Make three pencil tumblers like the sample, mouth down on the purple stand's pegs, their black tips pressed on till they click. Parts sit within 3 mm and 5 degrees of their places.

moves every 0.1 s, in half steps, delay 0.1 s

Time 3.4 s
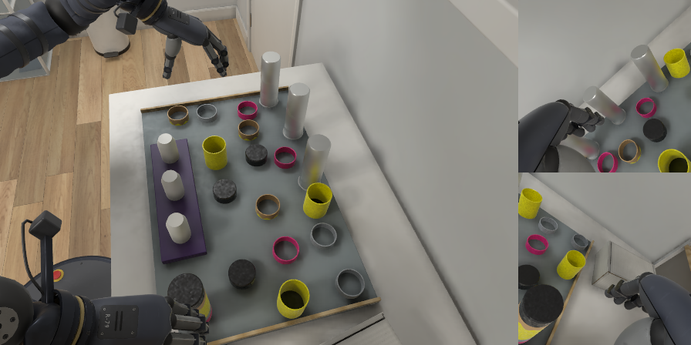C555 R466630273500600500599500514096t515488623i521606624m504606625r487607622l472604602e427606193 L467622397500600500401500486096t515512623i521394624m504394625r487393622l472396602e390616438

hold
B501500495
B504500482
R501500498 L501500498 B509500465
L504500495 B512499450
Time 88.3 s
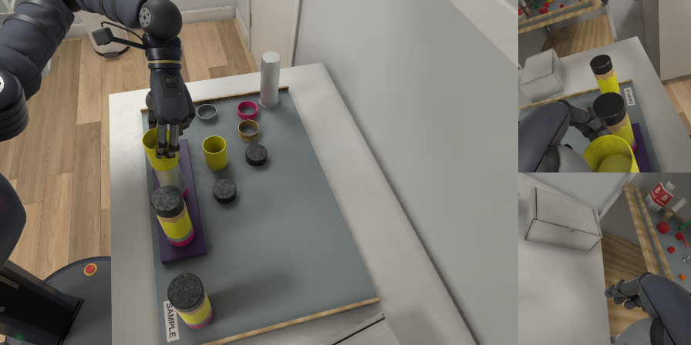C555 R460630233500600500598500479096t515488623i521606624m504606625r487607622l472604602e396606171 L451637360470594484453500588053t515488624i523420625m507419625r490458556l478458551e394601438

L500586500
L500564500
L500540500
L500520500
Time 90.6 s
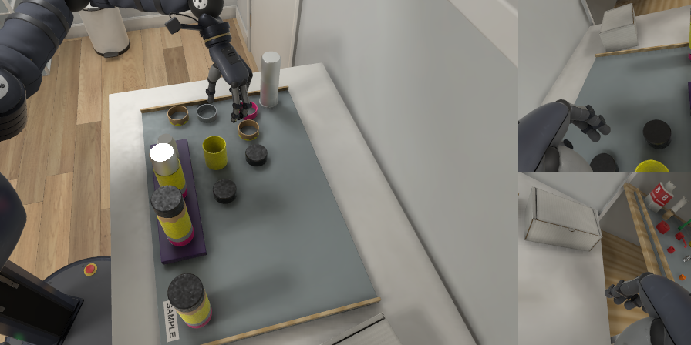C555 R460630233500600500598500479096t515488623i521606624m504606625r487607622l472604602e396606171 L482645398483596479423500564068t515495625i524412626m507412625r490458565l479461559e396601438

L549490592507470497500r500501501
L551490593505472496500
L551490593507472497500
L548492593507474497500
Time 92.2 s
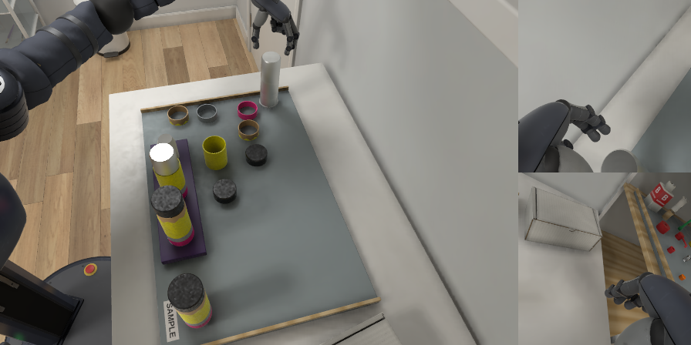C555 R460630233500600500598500479096t515488623i521606624m504606625r487607622l472604602e396606171 L509642448496598483402500521068t515495625i524412626m507412625r490460566l479461559e417611433

L497548501t500496500i500504500m500504500
L499540502t500489500i500511500m500512500
L500526500t500489500i500512500m500512500
L501512498t500501500i500501500m499500500
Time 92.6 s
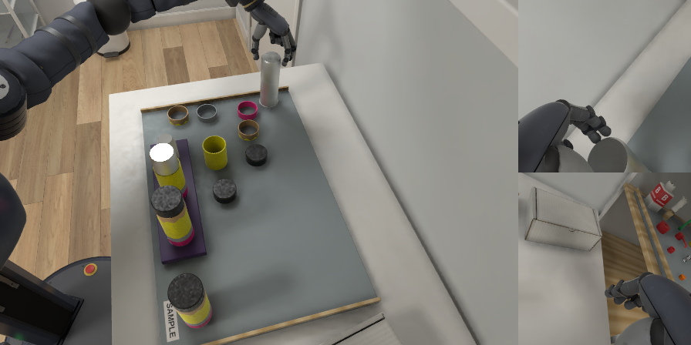C555 R460630233500600500598500479096t515488623i521606624m504606625r487607622l472604602e396606171 L509651448496598483402500521059t515491625i524417626m507417625r490460566l479461559e415612433

Lt500497500i499500500m499500500r500500499
Lt501491499i499503499m500503499r500500497l500500498
Lt501484498i499508499m500508498l500500497
L500500500r500500497
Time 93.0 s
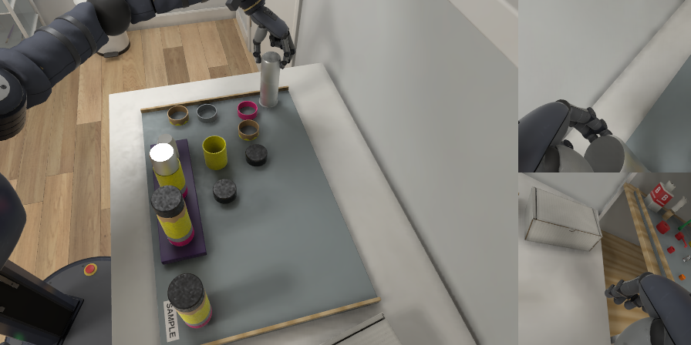C555 R460630233500600500598500479096t515488623i521606624m504606625r487607622l472604602e396606171 L509653448496598483402500521050t515486625i523421625m506421625r490460565l479461559e415612433

Lt500486498i500508499m500508499r500500497l501499497
L498498499m500508499r500500497
L498486499500502500500r500500497l501499498
L494472494500504500500t501486498r500499497l500500498
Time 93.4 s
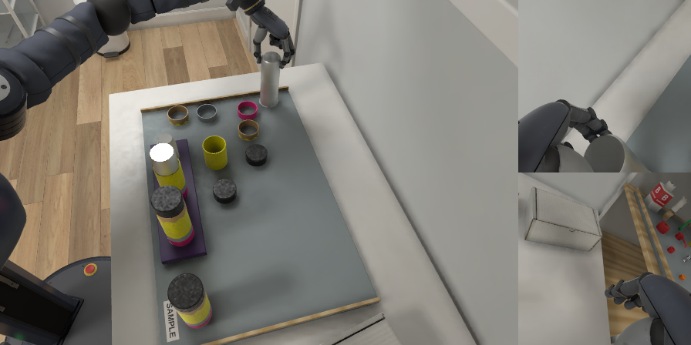C555 R460630233500600500598500479096t515488623i521606624m504606625r487607622l472604602e396606171 L509653448496598483402500521047t515485624i524422625m506422625r490460561l479460555e415612433

L475456475500508500500
L454444457500512500500r500499498l500500498
L438444445500516500500
L430450438500520500500e429464519
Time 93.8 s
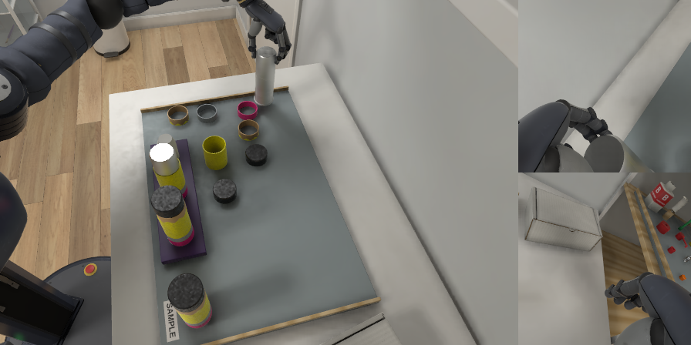C555 R460631233500600500598500479096t515488623i521606624m504606625r487607622l472604602e396606171 L504644443495599484404500526047t515485624i524422625m506422625r490459558l479460553e409608436

L428456434500524500500r499499499l500499499
L427460431497524501500
L425464432497526501500
L423464431498526499500
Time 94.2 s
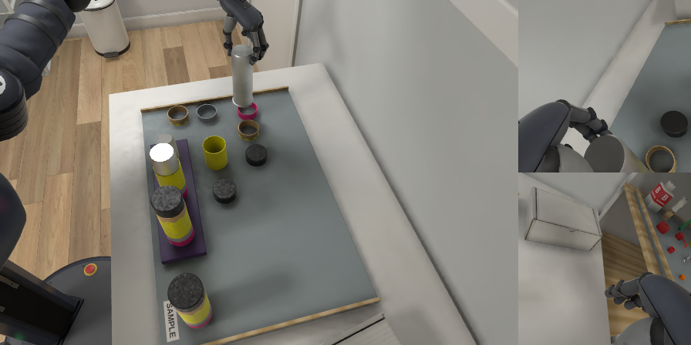C555 R460630233500600500598500479096t515488623i521606624m504606625r487607622l472604602e396606171 L488635429493599485409500542047t515485624i524422625m506422625r490458557l478459551e394601438

L424466429499526502500
L424470429499526502500
L424474429497526501500
L424474429497526501500
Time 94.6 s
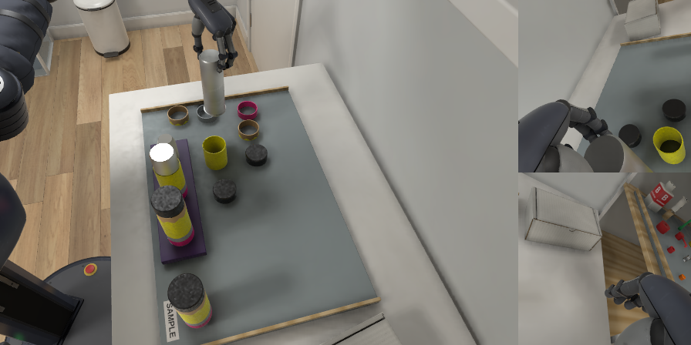C555 R460630233500600500598500479096t515488623i521606624m504606625r487607622l472604602e396606171 L471628413490599487419500559047t515485624i524422625m506422625r490458556l478459551e381596438

L422478428500524500500
L422484428500522500500
L427492431499520502500
L436502439497516501500
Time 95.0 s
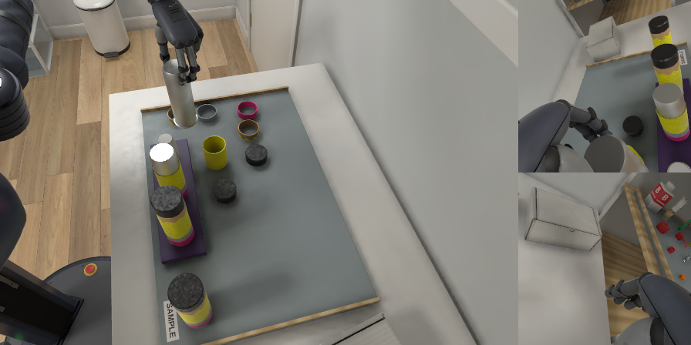C555 R460630233500600500598500479096t515488623i521606624m504606625r487607622l472604602e396606171 L454624398488599489431499573047t515485624i524422625m506422625r490458556l478459551e370594437

L457512459497512501500
L478516479
L491512492
L498504499500502500500
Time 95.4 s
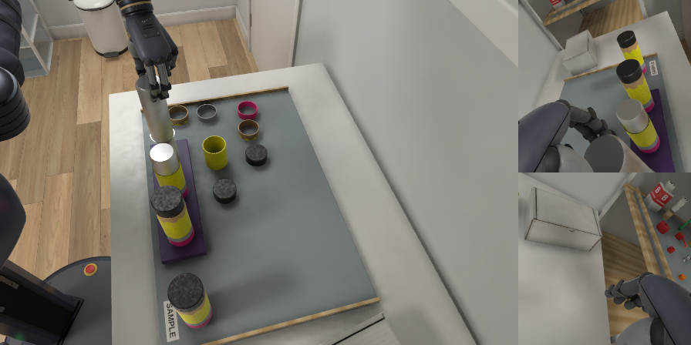C555 R460630233500600500598500479096t515488623i521606624m504606625r487607622l472604602e396606171 L443626388487599490438500578047t515485624i524422625m506422625r490458556l478459551e363595435

hold
Lt502486498r500499499
L500500500
L500510500
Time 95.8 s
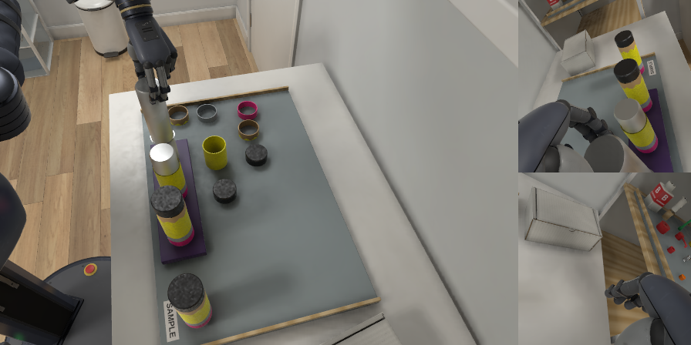C555 R460630233500600500598500479096t515488623i521606624m504606625r487607622l472604602e396606171 L443626388486599490439500579047t515485624i524422625m506422625r490458556l478459551e363595435

L502524501501500498500
L502542501
L500556500501500498500
L498566499
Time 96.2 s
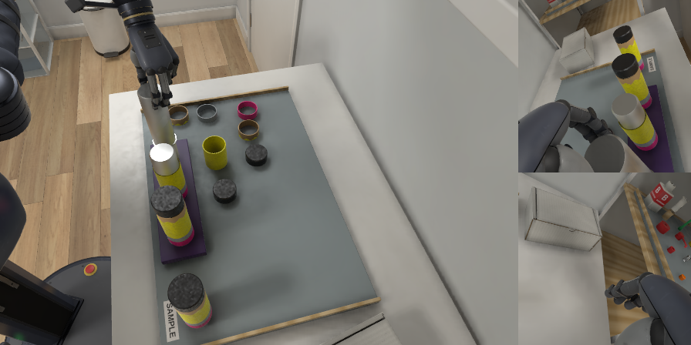C555 R460630233500600500598500479096t515488623i521606624m504606625r487607622l472604602e396606171 L444632388487599490439500579047t516485624i524422625m506422625r490457556l478459551e362595435

L497570501
L499554502
L500532500
L500514500
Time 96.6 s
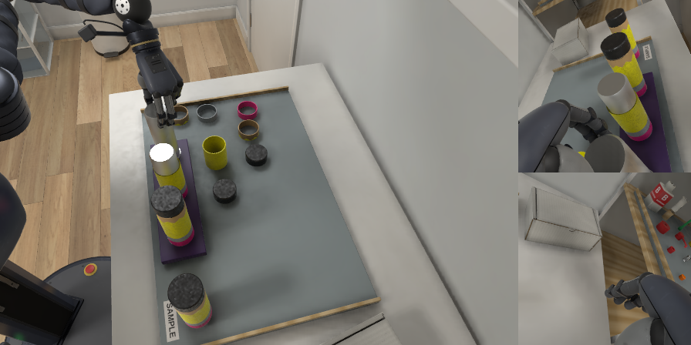C555 R460630233500600500598500479096t515488623i521606624m504606625r487607622l472604602e396606171 L443646388487599490439500579047t516485624i524422625m506422625r490457556l478459551e361595434

L500504500
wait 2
L500502500t500489499i499506500m500506499
Lt500496500i500502500m500502500
Lt500501500i500499500m500499500
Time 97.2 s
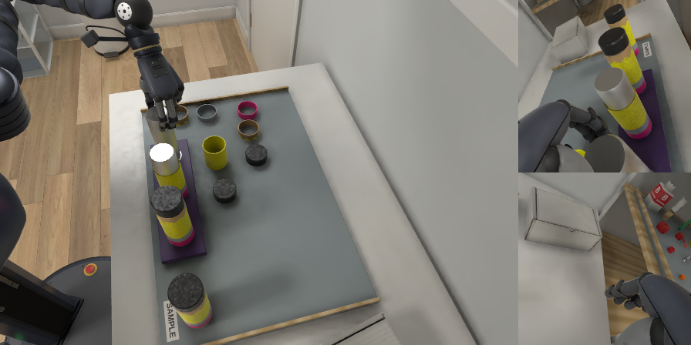C555 R460630233500600500598500479096t515488623i521606624m504606625r487607622l472604602e396606171 L443648388488599490439500579048t516486625i524422625m506423625r490457556l478459551e361595434

L500498500t500502500i500498500m500498500
L500488500t500503500i500496500m500496500
L505474503499498502500t500504500i500496500m500496500
L520466517499496502500t500507500i500492500m500492500r500500503l500500503
L537470535498494503500t499506500m500493500r500501504l500501503
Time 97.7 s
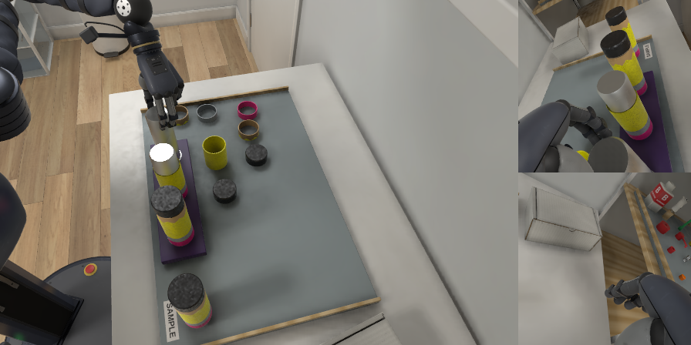C555 R460630233500600500598500479096t515488623i521606624m504606625r487607622l472604602e396606171 L444645389487599490438500579056t516489625i524418625m506419625r490457556l478459551e361595434

L556494554495490504500r500502507l501502506
L569518567495488504500r500501504
L573536569497486505500r500499503l500500503
L569544567497486505500r500500502l500500502
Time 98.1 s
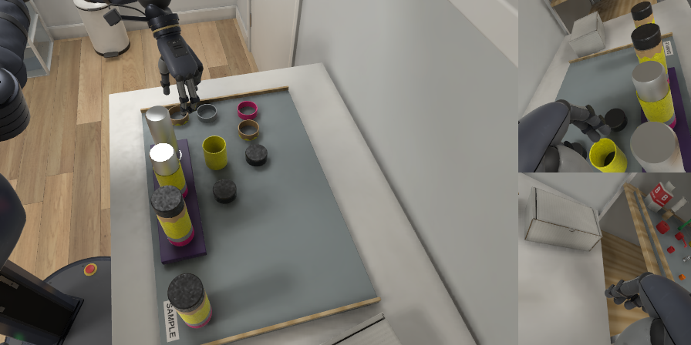C555 R460630233500600500598500479096t515488623i521606624m504606625r487607622l472604602e396606171 L455643399485598486433501574068t515495625i524412625m506412625r490459562l479461557e370596437

L568550566495486504500r500500502
L566554565495484504500
L564556563494484506500r500501501l500500501
L564558563495486504500r500501501
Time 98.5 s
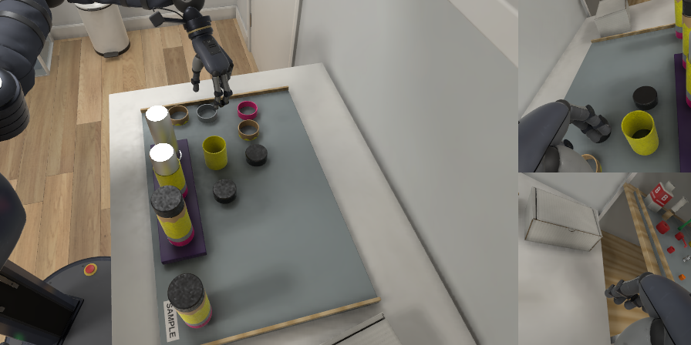C555 R460630233500600500598500479096t515488623i521606624m504606625r487607622l472604602e396606171 L470654414483597480425500566068t515495625i524412625m506412625r490459565l478461559e384600439

L565560562495486504500
L562562560495486504500
L558560555498488503500
L550556548499490502500
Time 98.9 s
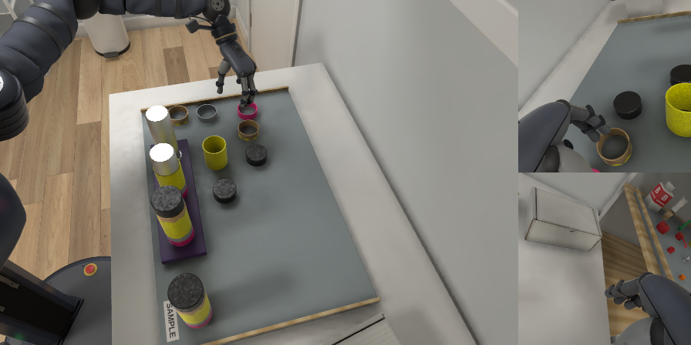C555 R460630233500600500598500479096t515488623i521606624m504606625r487607622l472604602e396606171 L485667427481595473418500558068t515495625i524412625m506412625r490460566l478461560e401606438

L535542534497492501500
L519526519
L508512510
hold
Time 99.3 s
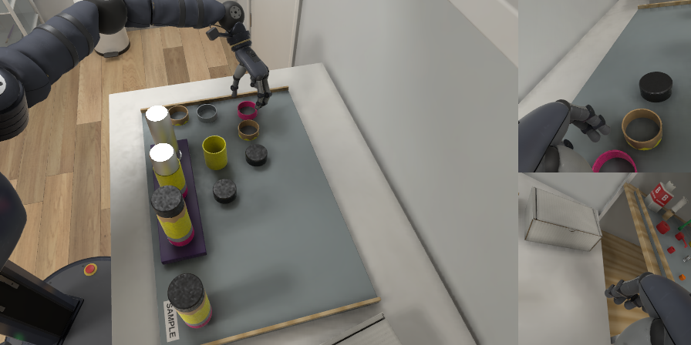C555 R460630233500600500598500479096t515488623i521606624m504606625r487607622l472604602e396606171 L493676435482594470415500553068t515495625i524412625m506412625r490460566l478461560e413612434

hold
hold
L500508500
L499520497
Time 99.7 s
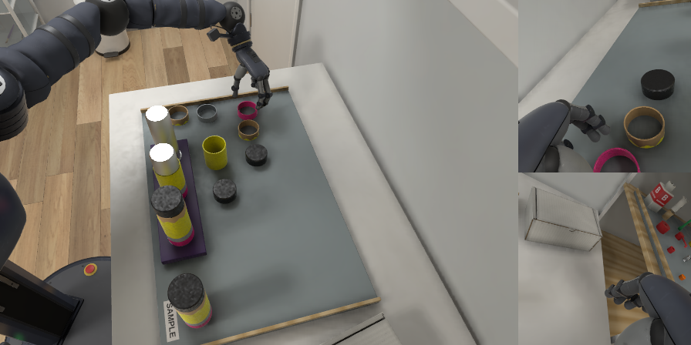C555 R460630233500600500598500479096t515488623i521606624m504606625r487607622l472604602e396606171 L493677435482594471415500553068t515495625i524412625m506412625r490460566l478461560e414613434

L499532497
L500538500t500497500i500504500m500504500
L500534500t500490500i500505500m500505500
L500522500t500490500i500505500m500505500
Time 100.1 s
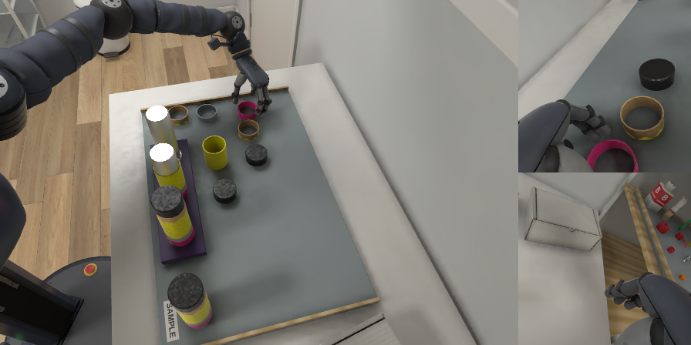C555 R460630233500600500598500479096t515488623i521606624m504606625r487607622l472604602e396606171 L493684435482594471415500553064t515493625i524414625m506414625r490460566l478461560e416614433

L500510500t500497500i500505500m500505500
L500502500t500502500i500505500m500501500
Lt500497500i500501500m500501500
Lt500489499i500501500m500503499r500500498l501500498
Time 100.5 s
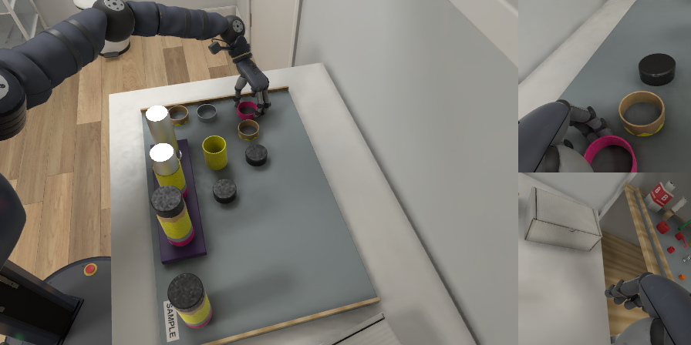C555 R460630233500600500598500479096t515488623i521606624m504606625r487607622l472604602e396606171 L493686435482594471415500553056t515490625i524419625m506418625r490460566l478461560e417616432

Lt501485498i499503500m500505499r500500497
Lt501488499i499505500m500506499r500500497l501500497
L500498500t501487499i499508500m500508499r500500497
L498488499r500500497l501500498
L496472495t500487498r500500497l501500498
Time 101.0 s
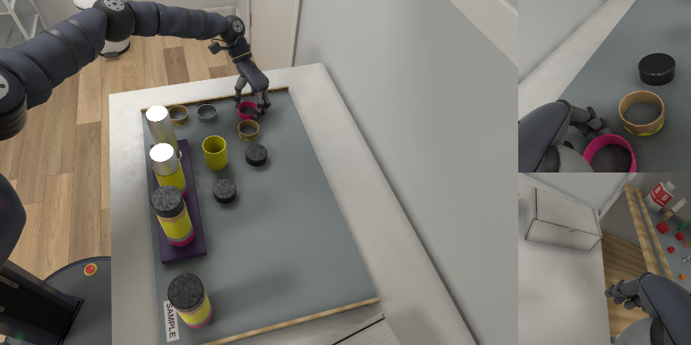C555 R460630233500600500598500479096t515488623i521606624m504606625r487607622l472604602e396606171 L493686435482594471415500553053t516486625i524418626m506418625r490460562l479461556e417616433

L483450485i500506499r500500497l500500498
L470432472
L458424462r500499497l500500498
L451422453
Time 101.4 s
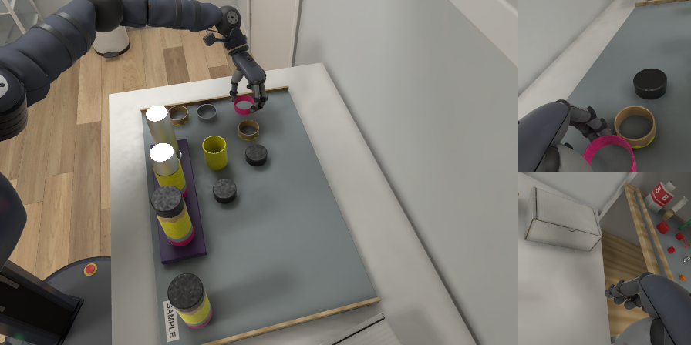C555 R460630233500600500598500479096t515488623i521606624m504606625r487607622l472604602e396606171 L490676432482594471415500553053t515487624i524419625m506418625r490460559l479461554e408610436

L448424451e423470514
L447426448500500500500r499499499l500499499
L444430446
L442434445
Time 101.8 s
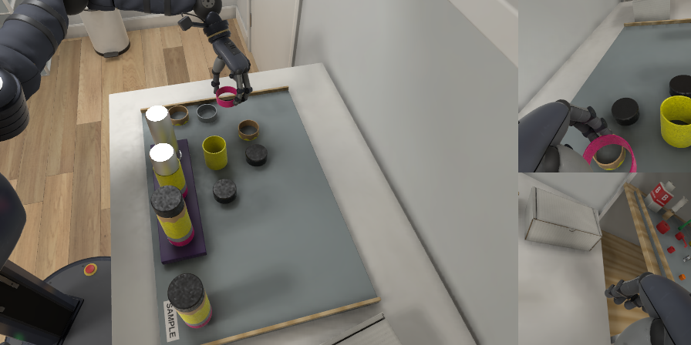C555 R460630233500600500598500479096t515488623i521606624m504606625r487607622l472604602e396606171 L478659421482594471415500553053t515487624i524419625m506418625r490459557l479460552e391602439

L441434444t501487499r500498499l500499499
L439436443
L440440441
L438444440
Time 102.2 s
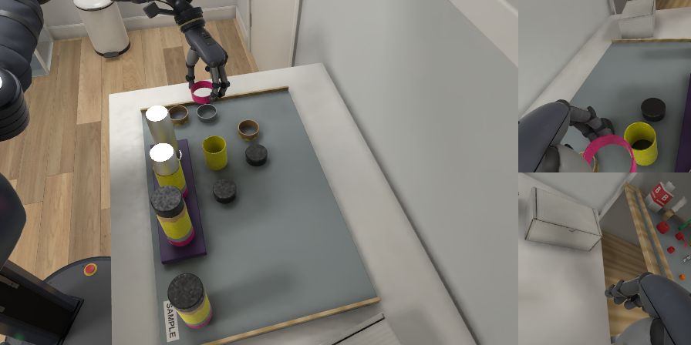C555 R460630233500600500598500479096t515488623i521606624m504606625r487607622l472604602e396606171 L465645409483594472415500553053t515487624i524419625m506418625r490457556l478459551e376597438

L435450438
L433458437
L440480441
L451504453
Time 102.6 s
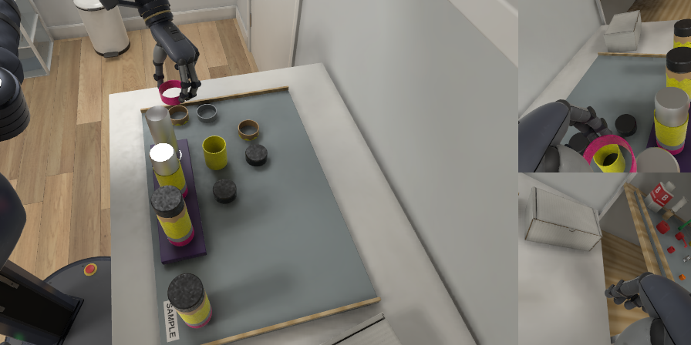C555 R460630233500600500598500479096t515488623i521606624m504606625r487607622l472604602e396606171 L451634395482594472415500553053t515487624i524419625m506418625r490457556l478459551e362593434

L470520472
L489524491
L498516499
hold
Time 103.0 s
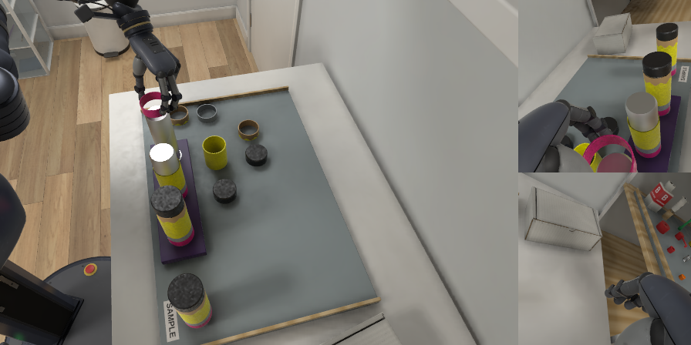C555 R460630233500600500598500479096t515488623i521606624m504606625r487607622l472604602e396606171 L443636388482594471415500553053t515487624i524419625m506418625r490457556l478459551e355592432

hold
hold
L498512499
L497524501
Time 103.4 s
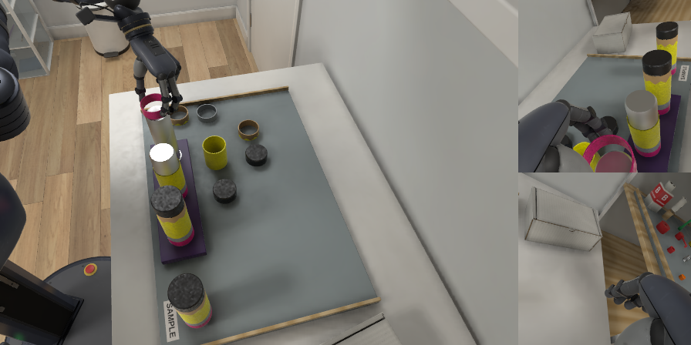C555 R460630233500600500598500479096t515488623i521606624m504606625r487607622l472604602e396606171 L443637388482594471415500553053t515487624i524419625m506418625r490457556l478459551e355592432

L497536501t502486499i499506500
L499548502499500502500
L502568504489500507500
L504584505477500514500
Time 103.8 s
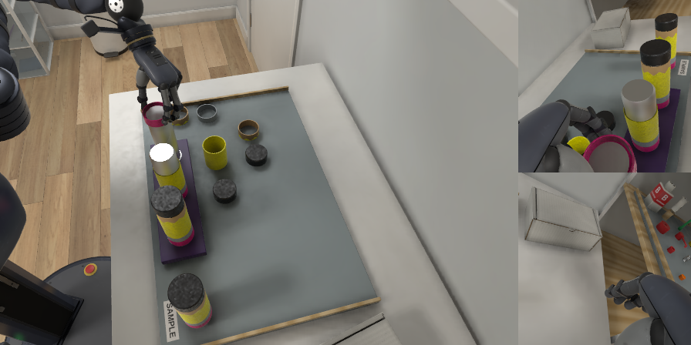C555 R460630233500600500598500479096t515488623i521606624m504606625r487607622l472604602e396606171 L443645389482594471415500553053t516487625i524419626m506418625r490457556l478459551e355593432

L504594505477500514500
L502596504481500512500
L499594502
L500586500
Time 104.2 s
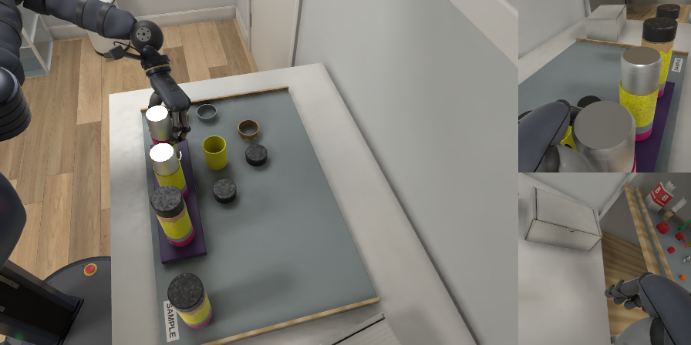C555 R460630233500600500598500479096t515488623i521606624m504606625r487607622l472604602e396606171 L443665389472585456415500553053t517487625i524419626m506418625r490457556l478459551e364598436

L498566499t499487498i499507499
L498542499500498500500
L500520500
hold
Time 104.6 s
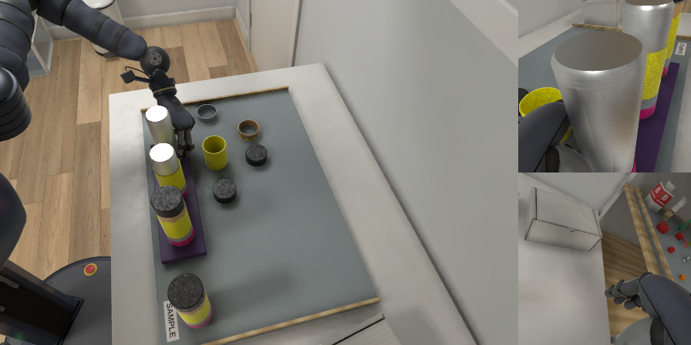C555 R460630233500600500598500479096t515488623i521606624m504606625r487607622l472604602e396606171 L443680389472585455415500553053t516487625i524419625m506418625r490457556l478459551e369602437

hold
hold
Lt500490499i500505500m500505500
Lt500496500i500502500m500502500
Lt500501500i500499500m500499500
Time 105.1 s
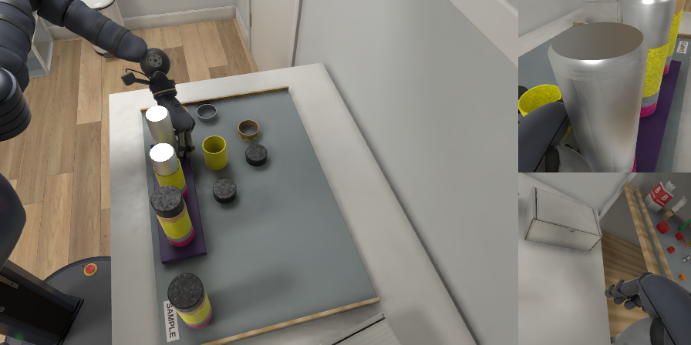C555 R460630233500600500598500479096t515488623i521606624m504606625r487607622l472604602e396606171 L443680389472585455415500552053t516487624i524419625m506418625r490457556l478459551e370602437

L500498500t500502500i500498500m500498500
L501490506t500503500i500497500m500497500
L507482516500498500500t500504500i500496500m500496500
L519482542501492498500t500506500i500495500m500495500r500502504l500500503
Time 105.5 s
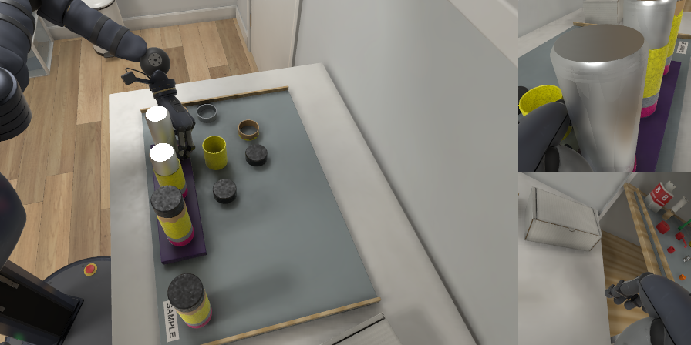C555 R460630233500600500598500479096t515488623i521606624m504606625r487607622l472604602e396606171 L443679389472585455415500552058t516489625i524416626m506416625r490457556l478459551e369602437

L529484567503486499500t499504500m500497500l500501503
L537488584503480499500r500502507l501502506
L542492592504478498500r500500504l501501503
L542496595506476499500r500500504l500500503
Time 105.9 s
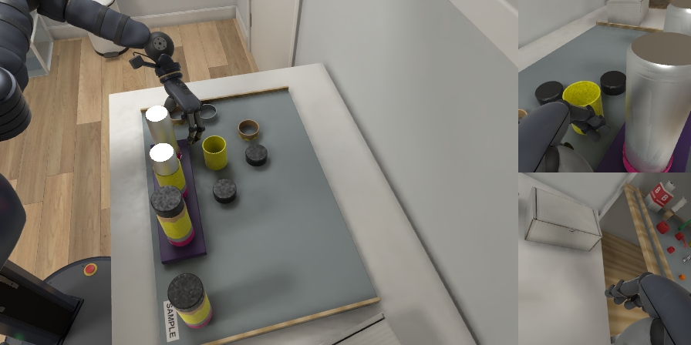C555 R460630233500600500598500479096t515488623i521606624m504606625r487607622l472604602e396606171 L449676403478586454410500543068t515495625i524412626m506412625r490459560l478460555e368602437

L542496592506476499500l500500502
L539500588506478499500r500500502
L534504578506482499500r500500502
L524506555503488499500l501500501
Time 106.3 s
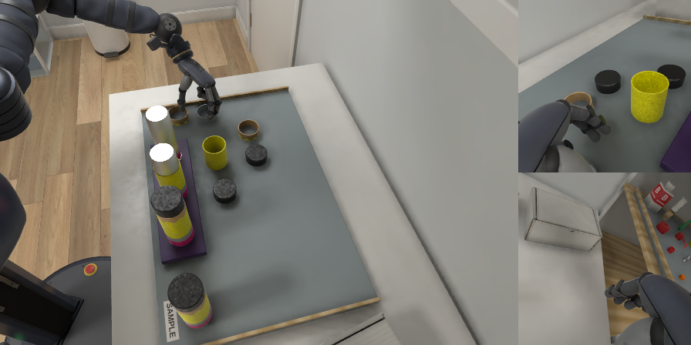C555 R460630233500600500598500479096t515488623i521606624m504606625r487607622l472604602e396606171 L459675423487588454404500527068t515495625i524412626m506412625r490459564l478460558e372604438

L515508533501494498500r500501501
L506504513
L501500503
hold
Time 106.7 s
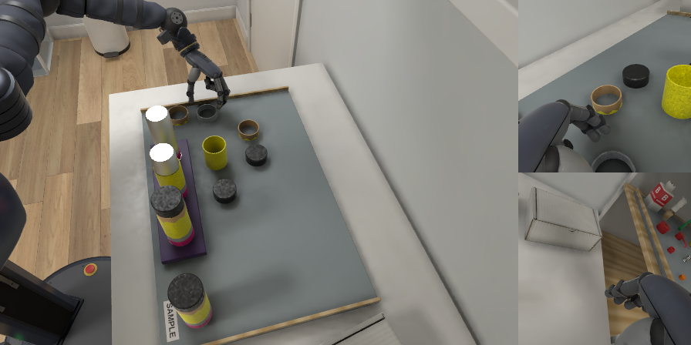C555 R460630233500600500598500479096t515488623i521606624m504606625r487607622l472604602e396606171 L463677432490588454402500521068t515495625i524412626m506412625r490460566l479461559e376605438

hold
L500510500502498501500
L500520500
L501532498500500500500
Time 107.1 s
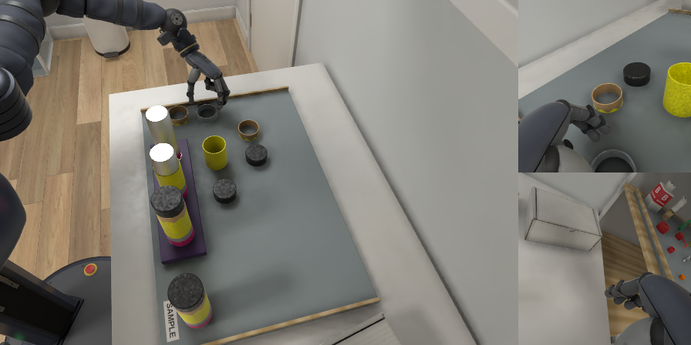C555 R460630233500600500598500479096t515488623i521606624m504606625r487607622l472604602e396606171 L463678432490588454402500520068t515495625i524412626m506412625r490460566l479460559e376605439

L501538498t500497500i500503500m500504500
L500534500t500490500i500510500m500505500
L499522502m500505500
L498510499t500496500i500504500m500505500
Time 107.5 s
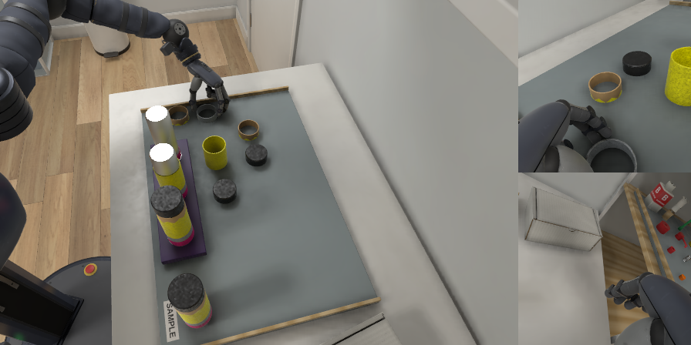C555 R460630233500600500598500479096t515488623i521606624m504606625r487607622l472604602e396606171 L463685432490588454402500521057t515489625i524418626m506416625r490460566l479460559e379607439

Lt500502500i499499500m500505500
Lt500497500i499503500m500501500
Lt500490499i499505499m500502499r500500497l500500498
Lt500485498i499507499m500503499
Lm500504499r500500497l501500497
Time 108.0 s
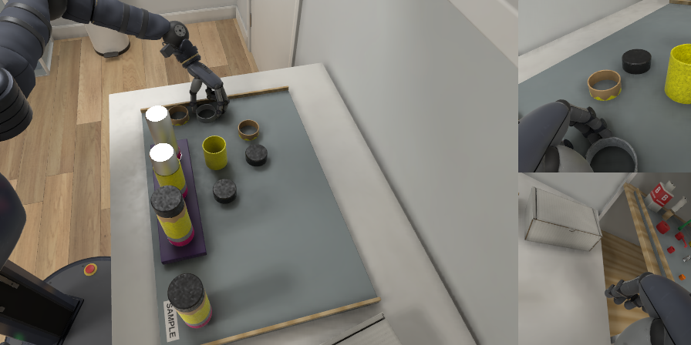C555 R460630233500600500598500479096t515488623i521606624m504606625r487607622l472604602e396606171 L463686432490588454402500521055t515489625i524419626m506419625r490460565l479460559e379607439

L500498500i500509499m500506499r500500497
L500486500t501487499r500500497l501499498
L500470500r500500497l500500498
L500444500
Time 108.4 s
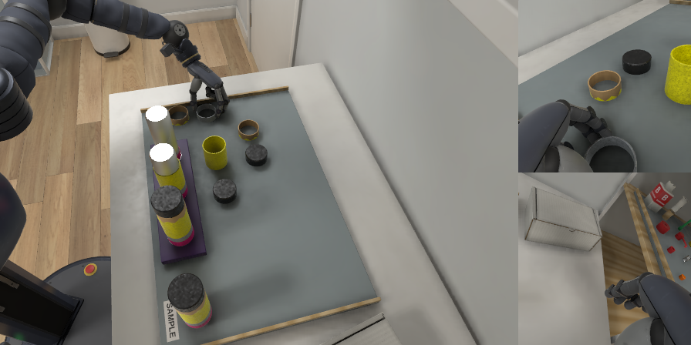C555 R460630233500600500598500479096t515488623i521606624m504606625r487607622l472604602e396606171 L463685432490588454402500521053t515487624i524419625m507419625r490460561l479460555e379607439

L499418497500502500500r500499497l500500498
L498404492500506500500
L495398485500510500500
L488400474499514502500t502486499r499499498l500499498
